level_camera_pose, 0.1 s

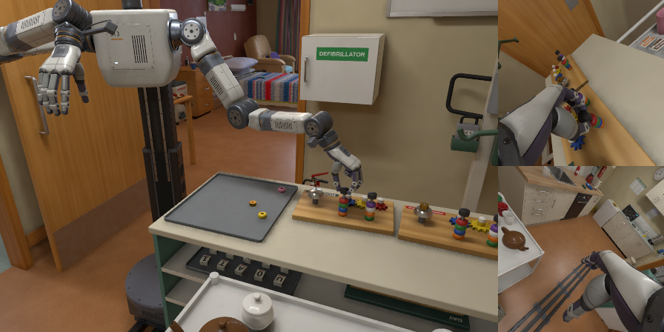R -429 192 868, 0 100 0, -4 0 -100, 96, tips 15 -12 123, 21 106 124, 4 106 125, -13 107 122, -28 104 102. L 297 519 1036, 0 100 0, -87 0 49, 20, tips 16 -28 125, 24 -63 125, 6 -63 125, -10 -43 56, -22 -42 51. Base. Camera 640, -1 39 92, 100 2 0
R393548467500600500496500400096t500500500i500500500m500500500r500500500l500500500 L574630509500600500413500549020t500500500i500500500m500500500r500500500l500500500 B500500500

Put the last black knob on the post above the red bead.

L574630509500600500418500557005t501488497i499506498m500506498r500501500l501501500
